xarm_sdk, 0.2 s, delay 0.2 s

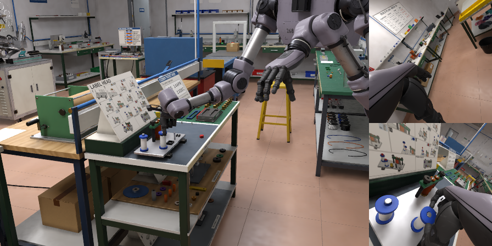R 477 -426 900, 7 -4 -100, -50 -87 0, 21, tips 15 21 109, 23 71 109, 5 44 67, -12 42 59, -27 39 54. L 438 231 1196, 13 16 -98, -99 11 -12, 96, tips 15 12 123, 26 -105 124, 5 -106 125, -16 -106 122, -40 -102 103. Base. Camera 1144 921 1424, -48 -83 -30, -86 51 -2
right.set_servo_cartesian([476.7, -425.9, 899.7, -180.0, -4.5, -29.8])
right.set_gripper_position(188)
right.move_thumb(15.2, 21.3, 108.7)
right.move_index(23.1, 71.0, 109.4)
right.move_middle(5.0, 44.0, 67.0)
right.move_ring(-11.6, 41.7, 59.4)
right.move_little(-27.4, 38.8, 53.5)
left.set_servo_cartesian([438.1, 230.6, 1195.6, -173.2, 10.0, -95.0])
left.set_gripper_position(850)
left.move_thumb(15.0, 12.0, 123.1)
left.move_index(25.9, -105.4, 124.4)
left.move_middle(5.0, -106.2, 125.3)
left.move_ring(-16.1, -106.3, 121.7)
left.move_little(-39.7, -102.0, 103.2)
base.move(0.0, 0.0, 0.0)

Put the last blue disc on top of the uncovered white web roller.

right.set_servo_cartesian([476.7, -425.9, 893.7, -180.0, -4.5, -29.7])
right.set_gripper_position(189)
right.move_thumb(15.2, 20.3, 108.7)
right.move_index(23.1, 72.1, 109.4)
right.move_middle(5.0, 44.0, 67.1)
right.move_ring(-11.6, 41.7, 59.5)
right.move_little(-27.7, 39.3, 53.0)
base.move(0.0, -0.2, 0.0)
